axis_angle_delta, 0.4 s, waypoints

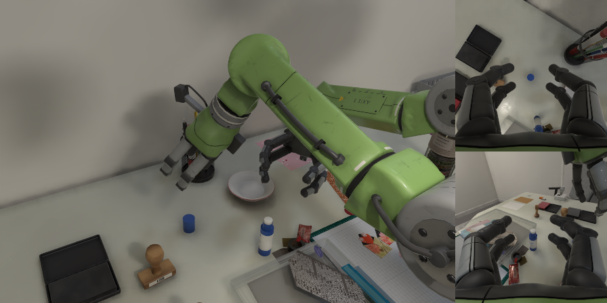R 446 -245 142, 21 96 -19, 98 -21 0, 62, tips 18 -39 147, 18 39 147, -18 39 147, -18 -39 147. L 620 -197 161, 48 -13 -87, -26 -97 0, 56, tips 18 36 147, 18 -36 146, -18 -36 146, -18 36 146. Camera 422 312 566, 20 -80 -56, -96 -26 3

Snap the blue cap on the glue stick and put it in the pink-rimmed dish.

right position: 0.1 0.0 -7.1; gripper: 6.2; thumb: 0.0 0.0 0.0; index: 0.0 0.0 0.0; middle: 0.0 0.0 0.0; ring: 0.0 0.0 0.0
left position: 0.0 -0.1 -7.1; gripper: 5.6; thumb: 0.0 0.0 0.0; index: 0.0 0.0 0.0; middle: 0.0 0.0 0.0; ring: 0.0 0.0 0.0
